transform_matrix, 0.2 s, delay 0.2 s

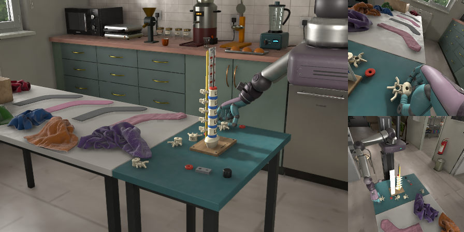R 478 -307 6, 8 33 -94, 97 -24 0, 16, tips 17 25 106, 17 68 107, 7 44 66, -9 40 59, -21 40 54. Base. Camera -64 1127 561, 45 -83 -32, -88 -47 -1
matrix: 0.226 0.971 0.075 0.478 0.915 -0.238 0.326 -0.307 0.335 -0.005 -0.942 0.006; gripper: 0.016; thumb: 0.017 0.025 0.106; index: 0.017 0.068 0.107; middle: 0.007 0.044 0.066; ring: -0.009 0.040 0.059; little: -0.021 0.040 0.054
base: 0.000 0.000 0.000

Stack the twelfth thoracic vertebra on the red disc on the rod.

matrix: 0.234 0.969 0.076 0.477 0.912 -0.246 0.327 -0.307 0.336 -0.007 -0.942 0.020; gripper: 0.002; thumb: 0.017 0.032 0.104; index: 0.018 0.059 0.104; middle: 0.007 0.044 0.063; ring: -0.010 0.041 0.057; little: -0.021 0.041 0.051
